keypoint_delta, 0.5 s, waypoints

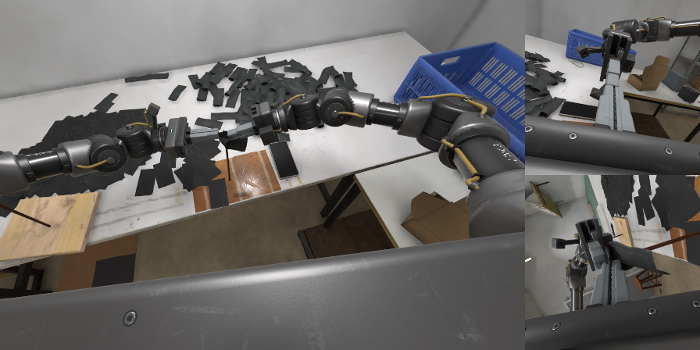R -83 451 400, -96 26 -14, 27 96 -4, 2. L -133 442 395, 99 0 13, 13 -8 -99, 1. Base. Camera 664, 0 86 51, 100 0 0

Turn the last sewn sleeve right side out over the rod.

R498546495500505504498497505 L498547497500503504501500495 B500500500
